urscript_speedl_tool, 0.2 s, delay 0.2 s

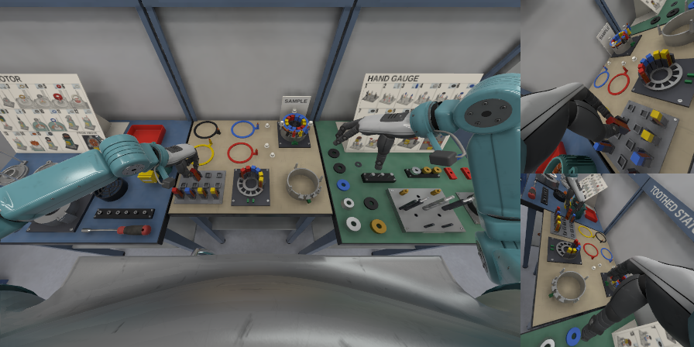R 253 360 279, 0 100 0, -71 0 71, 96, tips 15 -12 123, 21 106 124, 4 106 125. L -221 485 303, -1 100 0, -42 -1 -91, 2, tips 15 -33 125, 16 -57 126, 6 -44 68. Base. Camera 612, 0 86 51, 100 0 0

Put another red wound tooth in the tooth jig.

speedl(in_tool([0.000, 0.000, 0.000, 0.00, 0.00, 0.00]), a=5) # right
rq_move(0) # right
set_thumb([0.000, 0.000, 0.000]) # right
set_index([0.000, 0.000, 0.000]) # right
set_middle([0.000, 0.000, 0.000]) # right
speedl(in_tool([0.137, -0.103, 0.001, -0.01, -0.03, 1.39]), a=5) # left
rq_move(255) # left
set_thumb([0.000, 0.000, 0.000]) # left
set_index([0.000, 0.000, 0.000]) # left
set_middle([0.000, -0.001, -0.016]) # left
set_base([0.000, 0.000, 0.00])
